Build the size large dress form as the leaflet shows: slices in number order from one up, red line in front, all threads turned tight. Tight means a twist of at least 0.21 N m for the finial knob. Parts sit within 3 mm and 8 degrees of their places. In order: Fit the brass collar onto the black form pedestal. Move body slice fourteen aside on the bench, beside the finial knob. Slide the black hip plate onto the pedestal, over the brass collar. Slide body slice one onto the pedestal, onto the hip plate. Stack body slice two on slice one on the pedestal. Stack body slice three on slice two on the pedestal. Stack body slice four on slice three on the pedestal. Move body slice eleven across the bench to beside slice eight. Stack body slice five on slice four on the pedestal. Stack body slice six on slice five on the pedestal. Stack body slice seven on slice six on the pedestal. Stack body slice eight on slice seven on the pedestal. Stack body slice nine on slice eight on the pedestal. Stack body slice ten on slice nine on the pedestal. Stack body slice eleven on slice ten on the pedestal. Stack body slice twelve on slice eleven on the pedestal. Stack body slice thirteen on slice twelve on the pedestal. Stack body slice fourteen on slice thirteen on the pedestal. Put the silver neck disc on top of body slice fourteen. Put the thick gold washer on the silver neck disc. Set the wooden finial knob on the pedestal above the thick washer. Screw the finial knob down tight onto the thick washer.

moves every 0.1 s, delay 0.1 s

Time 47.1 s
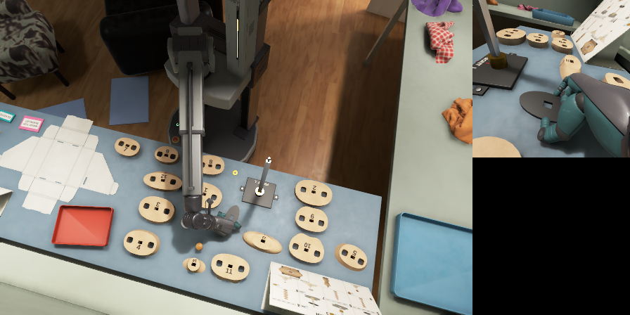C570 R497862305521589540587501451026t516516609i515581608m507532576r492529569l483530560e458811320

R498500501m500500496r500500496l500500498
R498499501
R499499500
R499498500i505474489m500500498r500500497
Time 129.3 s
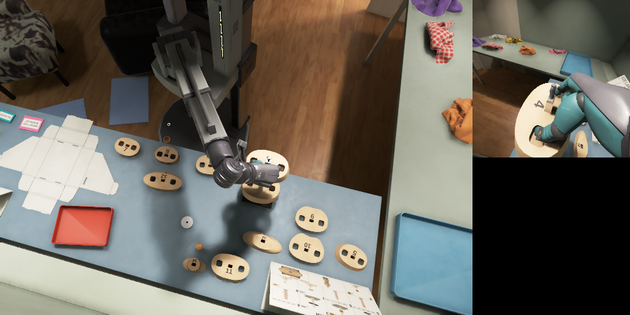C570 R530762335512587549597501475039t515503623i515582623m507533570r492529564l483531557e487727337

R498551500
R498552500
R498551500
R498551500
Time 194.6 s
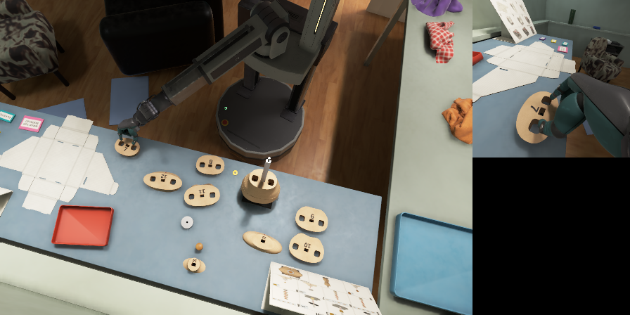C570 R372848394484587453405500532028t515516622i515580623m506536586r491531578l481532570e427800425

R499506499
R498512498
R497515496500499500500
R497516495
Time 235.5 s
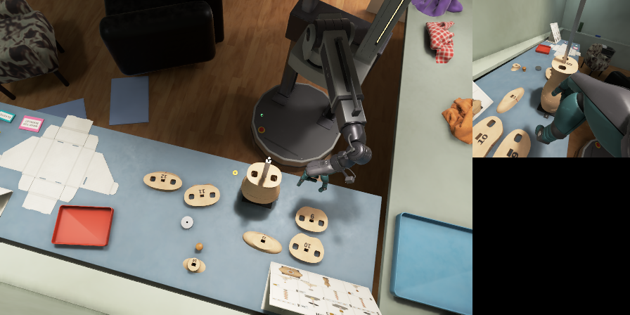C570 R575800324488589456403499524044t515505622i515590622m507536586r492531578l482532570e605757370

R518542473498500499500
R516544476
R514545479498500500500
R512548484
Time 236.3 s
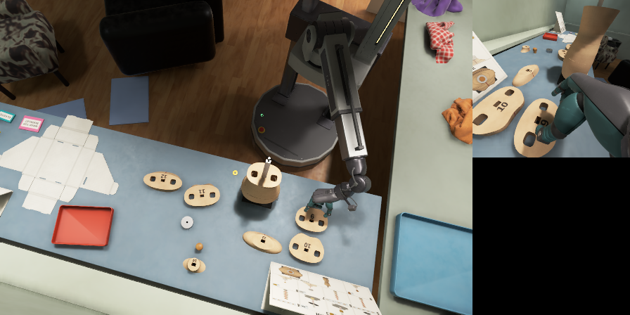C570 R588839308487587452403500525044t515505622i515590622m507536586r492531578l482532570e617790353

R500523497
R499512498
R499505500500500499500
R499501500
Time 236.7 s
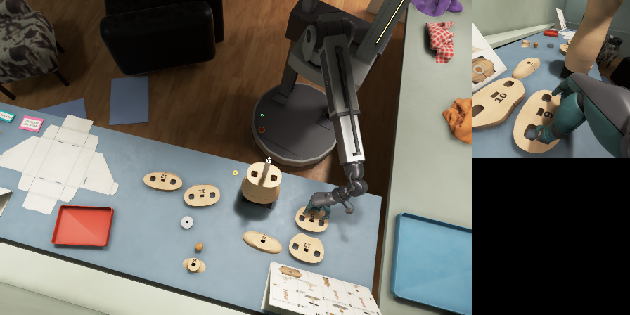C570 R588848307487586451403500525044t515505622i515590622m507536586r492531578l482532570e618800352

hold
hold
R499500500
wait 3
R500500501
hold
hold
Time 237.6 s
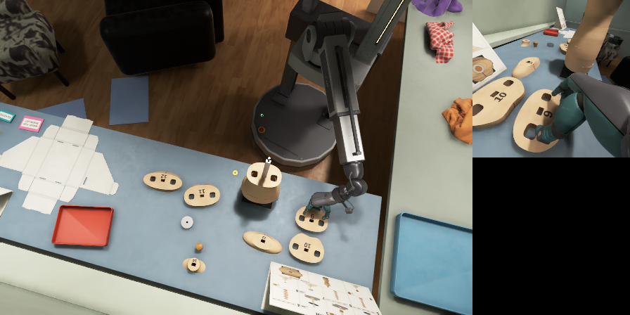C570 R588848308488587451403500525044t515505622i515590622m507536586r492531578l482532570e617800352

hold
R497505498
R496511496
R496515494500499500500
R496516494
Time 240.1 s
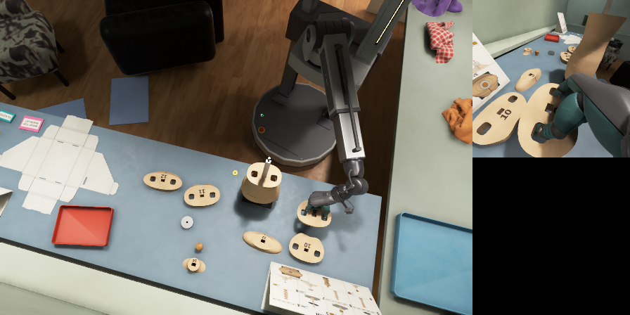C570 R583831305488587452403500524032t516508623i515578623m507531573r492528566l483531557e612785351

R483447509
R483447509501500500500m500501498r500501498
R484448509
R484447508501500500500
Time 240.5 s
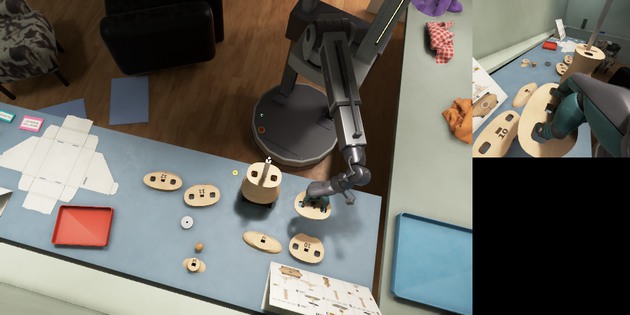C570 R576808310489588454403500524032t516508623i515578623m507532571r492528565l483531557e606765355

R485447508
R485446508501500500500
R485446508
R486446507501500500500
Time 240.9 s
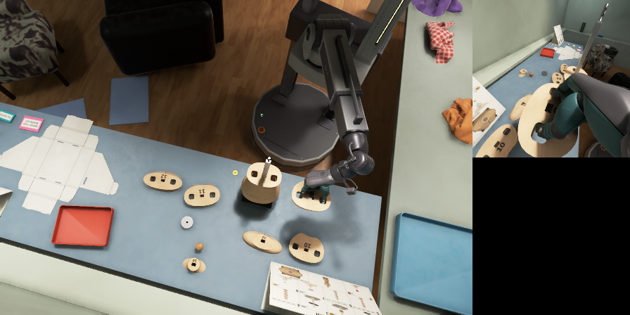C570 R570784313489589455403500523032t516508623i515578623m507532570r492529565l483531557e601745358

R487446507
R486446508
R485447509501500500500
R483448509
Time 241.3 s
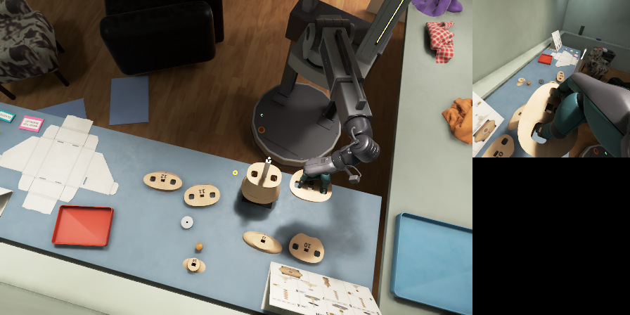C570 R564761317490589456403500523032t516508623i515578623m507532570r492529565l483531557e596725360

R480448510
R475453514501500500500
R468458517
R460469520
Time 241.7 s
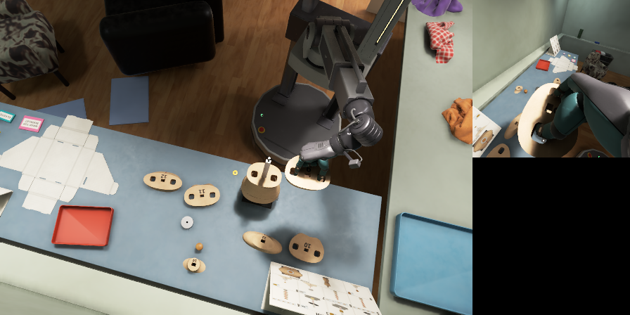C570 R556739322490590457403500523032t516508623i515578623m507532570r492529565l483531557e589707363

R455481522
R454494523501500500500
R458504520
R469512515
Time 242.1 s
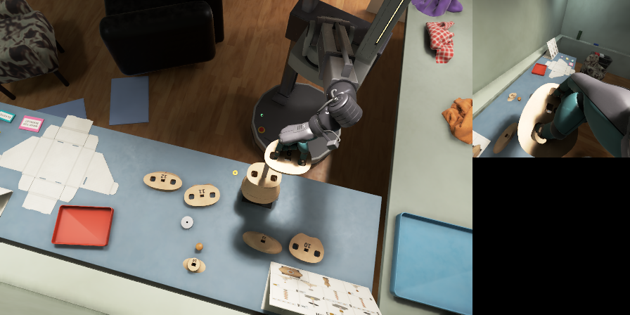C570 R539730331491590458403501522032t516508623i515578623m507532570r492529565l483531557e574699370

R482514509
R491510504
hold
hold
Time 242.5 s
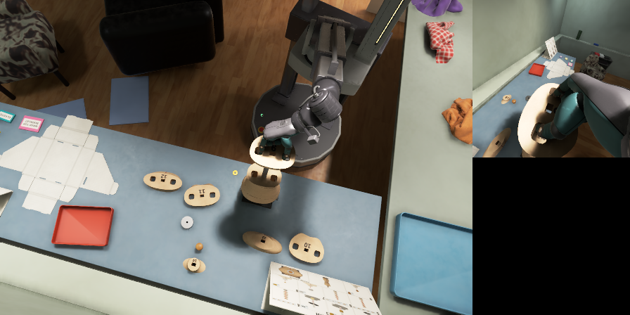C570 R530735335491590458402500522032t516508623i515578623m507532570r492529565l483531557e567703375

hold
R498501500498501500500
R497502500497501500500
R497503500496501501500
R497504500496501501500
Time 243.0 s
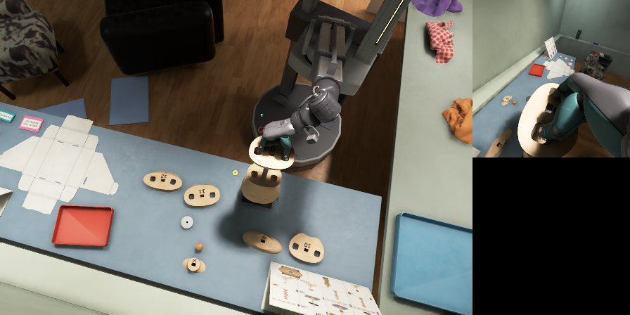C570 R529735335490589456403501523032t516508623i515578623m507532570r492529565l483531557e567704375

R498509500497501500500
R498516500
R499519500
R499518500
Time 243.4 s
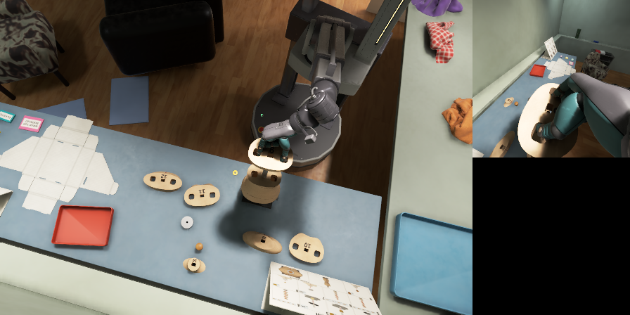C570 R529739335489587452403501524032t516508623i515578623m507532570r492529565l483531557e567709377

R499515500
R498510500
R499505500
hold
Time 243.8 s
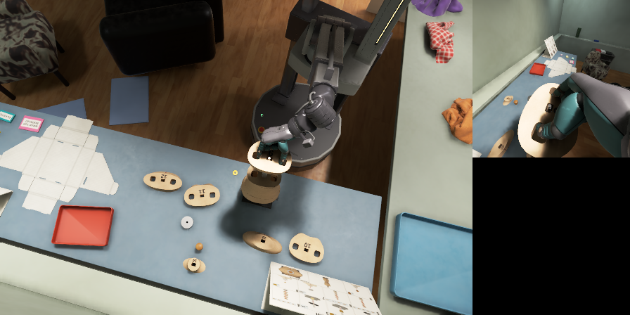C570 R528746335489587452403501524032t516508623i515578623m507532570r492529565l483531557e567714377

hold
R499507500
R499516500
R499528499
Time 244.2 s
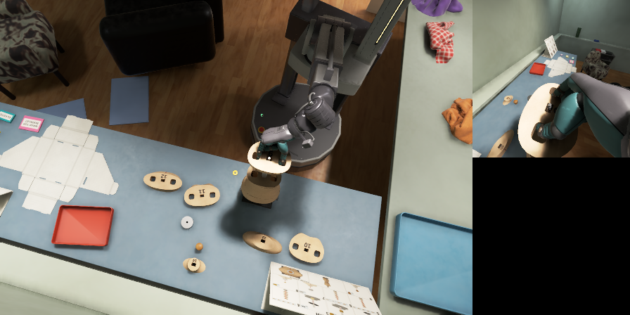C570 R528747335489587452403501525032t516508623i515578623m507532570r492529565l483531557e567715377

R499537499
R499545500
R500549500t503531493r500500498
R500548500
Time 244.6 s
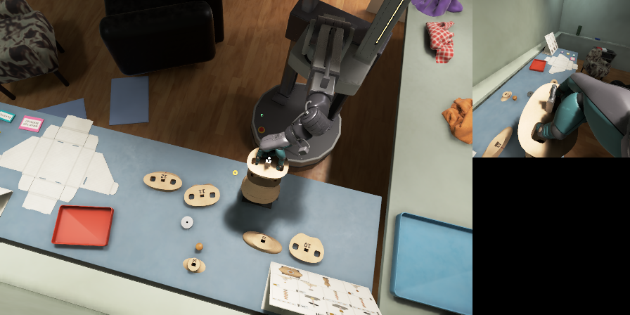C570 R528762335489587452403501525032t516508623i515578623m507532570r492529565l483531557e567728378

R499545500
R499536500
R500528500
R500520500500500500500
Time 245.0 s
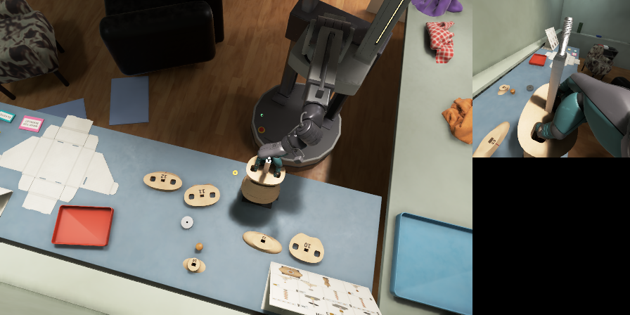C570 R528781335489587452403501525032t516508623i515578623m507532570r492529564l483531557e568744379

R499514499t501524496i503475496
R499508499t500508500i501491500r500500499
Rt500499500i500501500r500500501
Rr499500500
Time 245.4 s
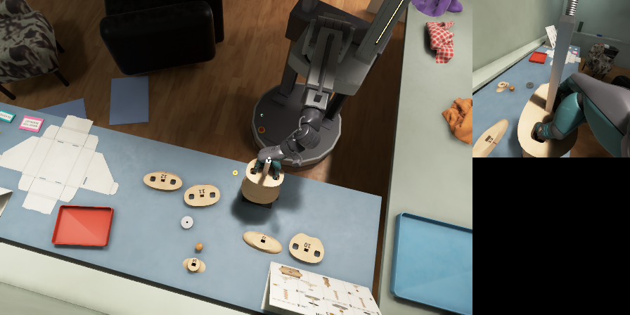C570 R528788335489587452403501525033t516508623i515579623m507532570r493529564l483531557e568749379

Rt500499500r500500499
R499501500i500499500r500500499
Rt500497500i500502500
Rt500495499i500508499m500501505r500500503l500500503
Rt499494499i500510499m500501510r499501506l500500505
Rt498496498i500507499m500502511l499501510
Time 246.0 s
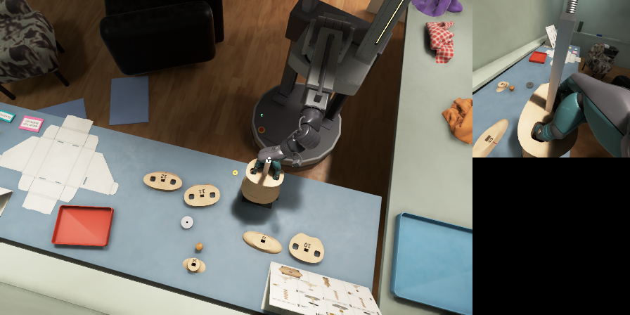C570 R529788335489587452403501525039t517504623i515584623m507533570r493529565l483531557e568749379

Ri500502500m500502511r499501505l499501506
Rt498500499m499503508r499501505
Rt498501499r499502506l500501502
Rt498501500r500502507l500501502
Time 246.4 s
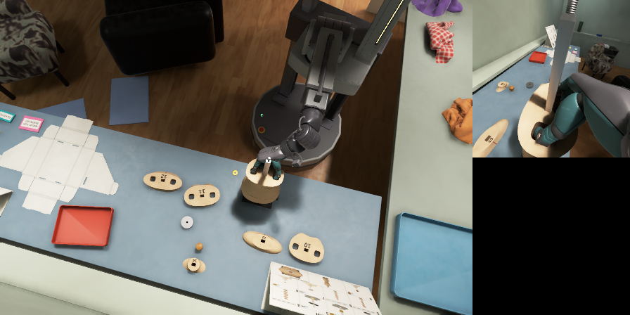C570 R528788335489587452403501525046t516501621i515590622m507535584r491530573l482532565e568749379

R499499500t498501500r500503508l500501505
R500497502m500500501
R500491505t499495500i500504499r500501502
R501484509t500496500r500499497
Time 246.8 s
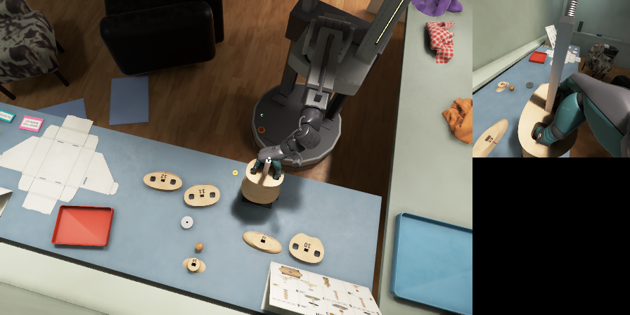C570 R529787335489587452403501525045t514503621i515590622m506536586r491533582l482533569e568749380

R508477514
R520473518t501500501r500499497
R533474515500501500500t501501501
R542480505
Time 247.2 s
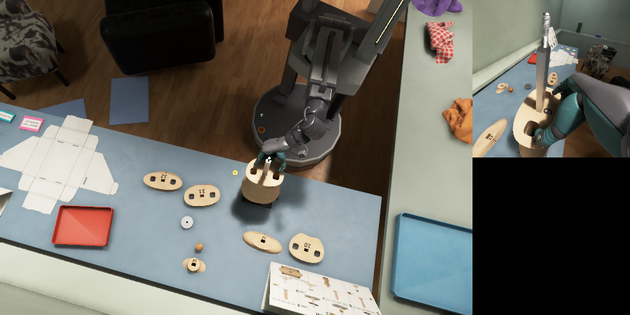C570 R533778341489587452403501525051t514499621i515594621m506536587r491532579l482533570e572742385

R545489491500501500500
R543498476500501500500
R538507465
R531513459500501499500
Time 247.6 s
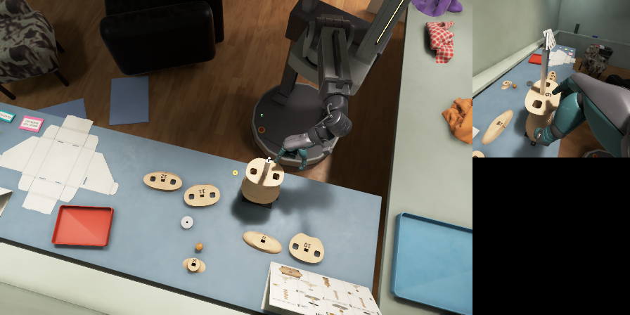C570 R552772339487587452404500526050t515500622i515594621m506536587r491532579l482533570e587737383

R524518457
R520522456500501499500
R516525457500501500500
R514527458
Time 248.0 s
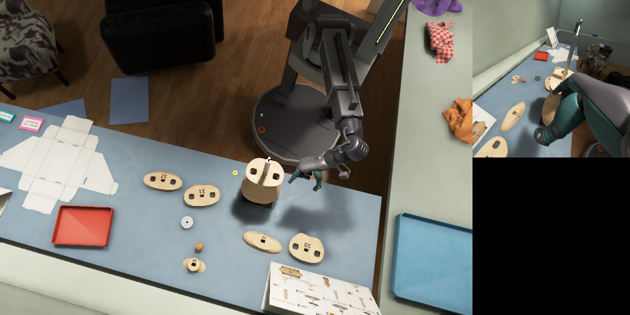C570 R564780321486587453404500528050t515500622i515594621m506536587r491532579l482533570e597743364

R512529459499501500500
R512532460
R511535462
R510537464500501499500
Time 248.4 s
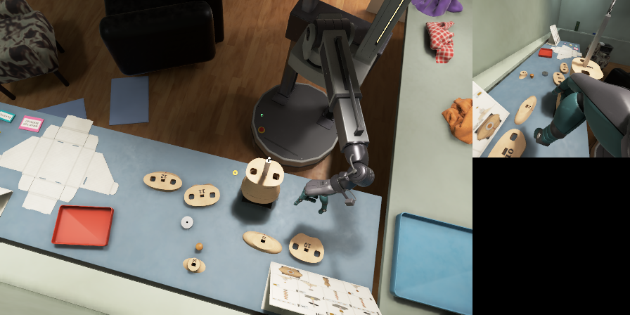C570 R570793303485587453405500530050t515500622i515594621m506536587r491532579l482533570e603753347

R510539468
R510541470
R509543473499500500500
R509545477
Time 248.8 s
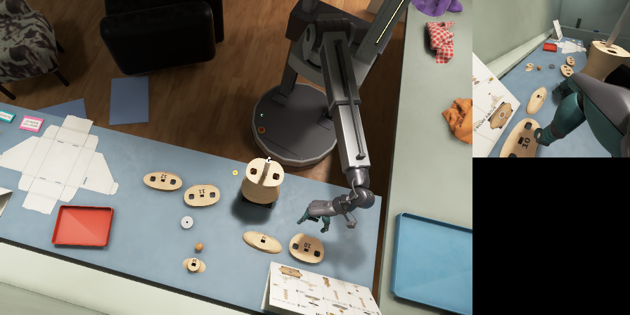C570 R575810288485587453405500531050t515500622i515594621m506536587r491532579l482533570e607767332

R509547481500501500500
R508548485
R507547488
R506544491
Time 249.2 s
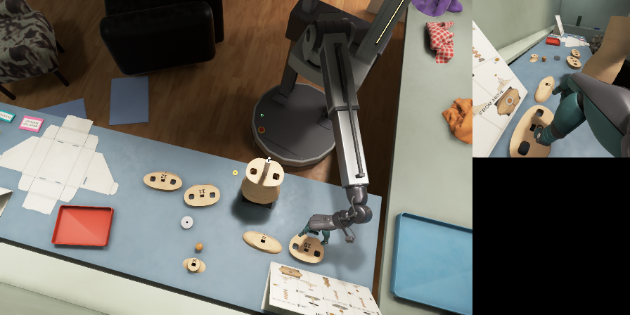C570 R579830280483587453405500532050t515500622i515594621m506536587r491532579l482533570e611785322

R503536494
R500525496
R499515497
R499507499
